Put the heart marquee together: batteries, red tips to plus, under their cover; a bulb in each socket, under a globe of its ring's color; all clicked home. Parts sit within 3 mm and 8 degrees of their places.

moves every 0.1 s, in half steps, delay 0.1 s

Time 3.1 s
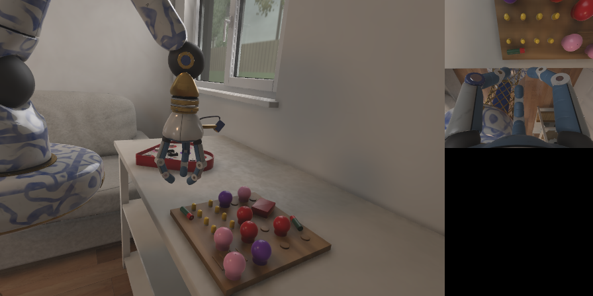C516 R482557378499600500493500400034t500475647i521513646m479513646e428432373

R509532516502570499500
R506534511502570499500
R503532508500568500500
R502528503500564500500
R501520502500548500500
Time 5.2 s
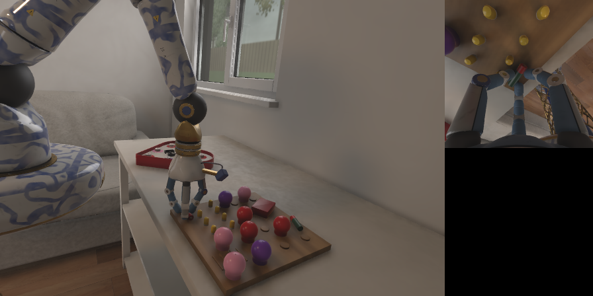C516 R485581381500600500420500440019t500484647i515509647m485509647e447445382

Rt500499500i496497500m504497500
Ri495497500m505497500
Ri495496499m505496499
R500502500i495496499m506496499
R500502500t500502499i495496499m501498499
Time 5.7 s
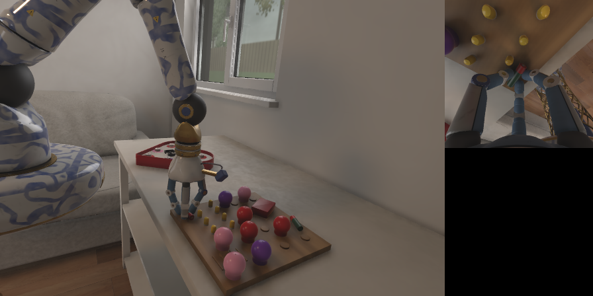C516 R484581381500600500420500440014t500481647i511507647m489507647e447445382

Ri495496499
Ri495496499
Rt500502499i495495499
Rt500508497i492494495m508495496
R500494500t500514494i485490489m515491491
R500486500500496500500t500519491i480486484m520488486
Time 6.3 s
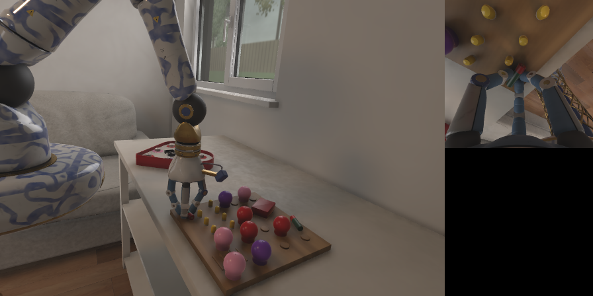C516 R484581381500600500420500440009t500481647i506506647m492506646e447445382

R500472500500476500500i482487486
R500462503498452501500
R497452510497430500500m517489488
R493450520497416500500e463472480
R486460538498410501500
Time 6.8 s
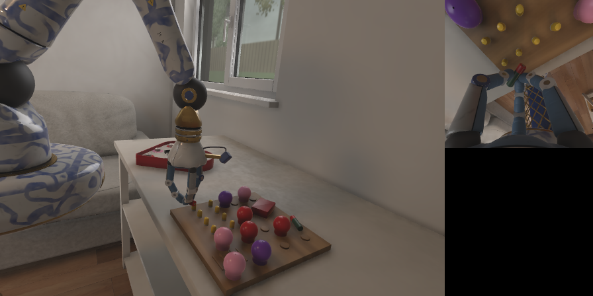C516 R484571383500600499450499413006t500482647i505505646m494505645e441441380

R482474550498408501500
R481488559498408501500
R480494560497408500500
R481498561497408500500
R481500561499408498500
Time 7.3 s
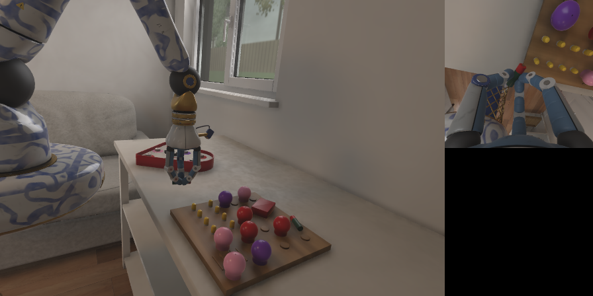C516 R479566397501600497535496406006t500482647i505505646m494505645e435437380

R481500561500408500500
R480500560500408500500
R480500560499408498500
R480500560500408497500e508504501
R480500560502408499500
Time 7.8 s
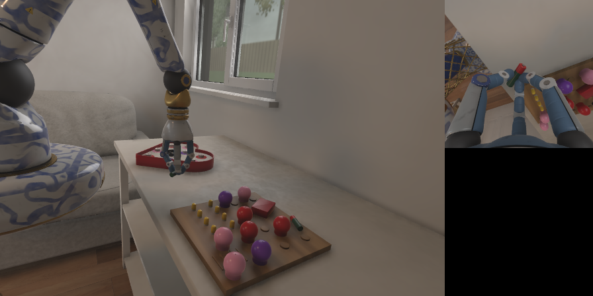C516 R474567414505600498594495467006t500482647i505505646m494505645e435438383

R480500560502410499500
R480498560500410497500
R480498560500408497500
R480500560502406499500
R481500559504408499500
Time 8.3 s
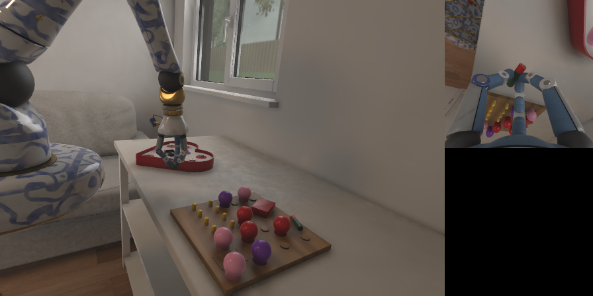C516 R469566431506600503586493551006t500482647i505505646m494505645e439440385

R481500559504408499500e534524495
R481498561502408499500e539530499
R482498560502408499500
R481500559504408499500
R481500559504408499500
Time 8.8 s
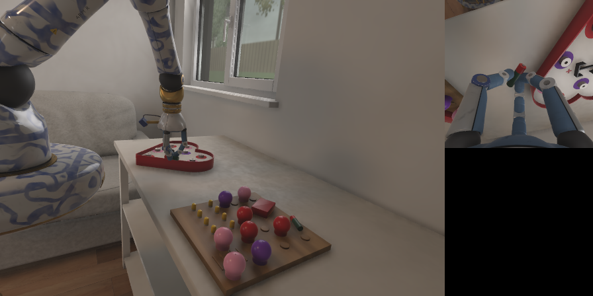C516 R463566449500600509507491599006t500482647i505505646m494505645e450449385

R481500561503408500500
R481500561503408500500
R482498560503408500500
R482498560503408500500e536560528
R481500561503408500500e532564536
